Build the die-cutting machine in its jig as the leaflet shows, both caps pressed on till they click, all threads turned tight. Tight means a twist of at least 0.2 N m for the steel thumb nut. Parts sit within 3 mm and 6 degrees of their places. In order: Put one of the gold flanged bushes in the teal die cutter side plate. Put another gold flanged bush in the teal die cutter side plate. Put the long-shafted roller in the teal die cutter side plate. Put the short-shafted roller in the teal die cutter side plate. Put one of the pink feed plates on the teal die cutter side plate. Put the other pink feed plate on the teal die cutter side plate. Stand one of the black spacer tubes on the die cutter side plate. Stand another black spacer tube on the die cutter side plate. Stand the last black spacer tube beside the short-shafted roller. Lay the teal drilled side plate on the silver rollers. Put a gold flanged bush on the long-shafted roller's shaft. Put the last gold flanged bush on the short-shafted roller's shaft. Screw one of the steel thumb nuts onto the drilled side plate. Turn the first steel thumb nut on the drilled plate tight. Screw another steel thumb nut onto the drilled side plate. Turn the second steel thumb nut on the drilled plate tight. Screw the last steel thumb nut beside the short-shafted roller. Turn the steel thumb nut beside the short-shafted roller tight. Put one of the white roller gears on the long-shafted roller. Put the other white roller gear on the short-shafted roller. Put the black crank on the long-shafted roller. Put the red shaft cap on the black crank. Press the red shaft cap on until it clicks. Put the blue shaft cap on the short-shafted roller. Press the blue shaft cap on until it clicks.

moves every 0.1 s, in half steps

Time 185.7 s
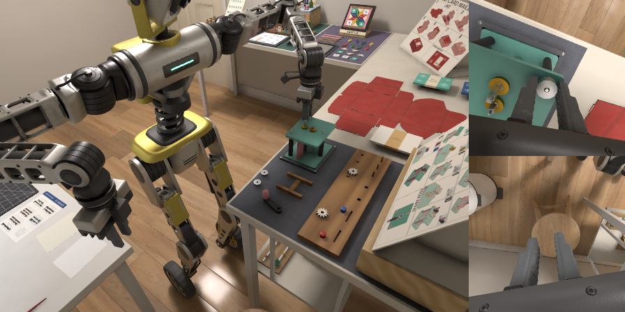C541 R429633337500600500526500596020e358578351 L553650468500600499560501580024e540577537

L500500500499612498500
L500500500500612500500
L500500500502610499500
L500500500499610498500
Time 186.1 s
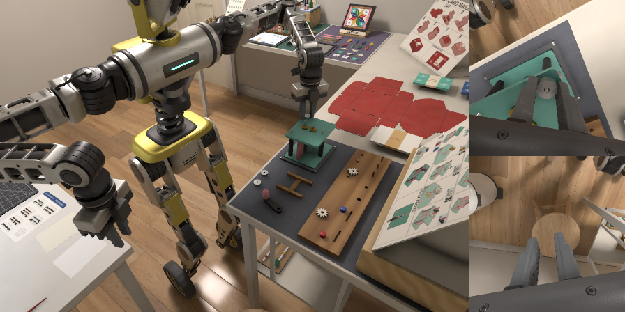C541 R429633337500600500526500596020e358578351 L553650469500600500599500511024e540577537

L500500500499612498500
L500500500500612500500
L500500500500612500500
L500500500500612500500e501506502
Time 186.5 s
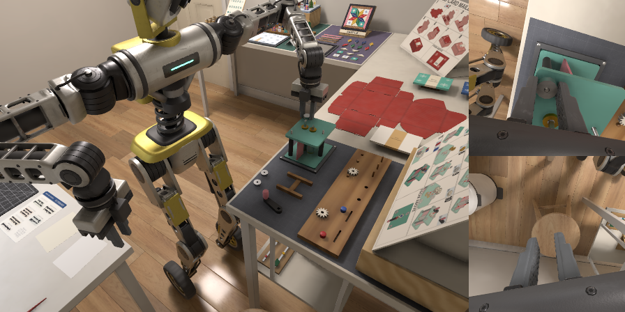C541 R429633337500600500526500596020e358578351 L553651469500600499581500442024e540576537

L500500500500612500500
L500500500499612498500
L500500500499610498500
L500500500500610500500
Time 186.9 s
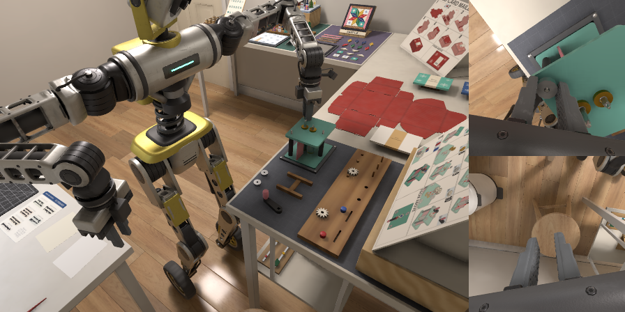C541 R429633337500600500526500596020e358578351 L553651468500600499502499400024e540577537

L500500500500612500500
L500500500500612500500
L500500500499612498500
L500500500499612498500
